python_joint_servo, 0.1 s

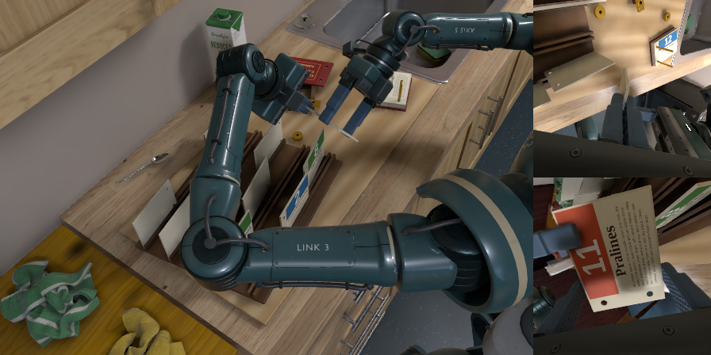R joints 82 7 -76 83 -71 58 -127, 416 188 197, -20 76 -62, 16 -60 -79, 89. L joints 87 67 -71 103 116 -76 -129, 467 232 224, 16 -59 -79, 20 -76 62, 2. Torso joints 440. Base. Camera -187 559 878, 61 -22 -76, -43 -90 -8
right.servo_j([1.431, 0.122, -1.322, 1.447, -1.242, 1.013, -2.213])
right.gripper.move(0.089)
left.servo_j([1.524, 1.173, -1.245, 1.793, 2.026, -1.325, -2.256])
left.gripper.move(0.002)
torso.move(0.440)
base.move(0.000, 0.000, 0.000)

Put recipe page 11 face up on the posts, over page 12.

right.servo_j([1.429, 0.121, -1.320, 1.444, -1.239, 1.015, -2.220])
right.gripper.move(0.083)
left.servo_j([1.523, 1.174, -1.244, 1.792, 2.028, -1.325, -2.259])
left.gripper.move(0.000)
